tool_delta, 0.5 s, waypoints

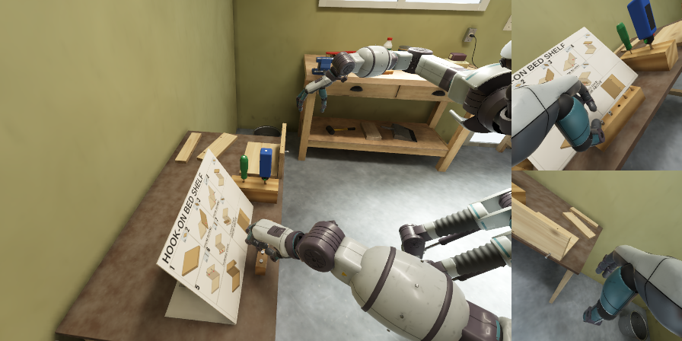R 297 562 1228, 0 100 1, -99 -1 13, 90, tips 21 3 153, 30 113 155, 6 113 154. L 23 655 443, -22 96 15, 79 27 -55, 9, tips 24 -38 133, 26 -79 135, 9 -54 93. Base. Camera 727, 1 62 78, 100 -1 0

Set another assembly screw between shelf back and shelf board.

R500500500500500500501t500500500i500500500m500500500 L500508523501501500499t500500500i500501500m500500500 B500500500
